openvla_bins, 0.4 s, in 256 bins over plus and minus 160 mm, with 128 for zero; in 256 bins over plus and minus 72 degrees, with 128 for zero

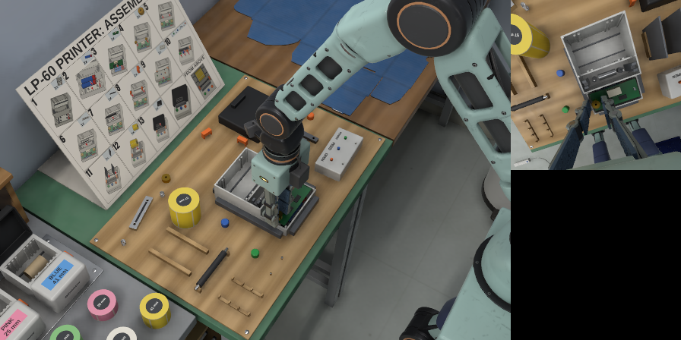R 44 78 1253, 0 61 79, 61 -63 48, 26. Base. Camera 1093, 0 -61 -79

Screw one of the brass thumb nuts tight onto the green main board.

128 128 128 128 73 56 48 128 128 128
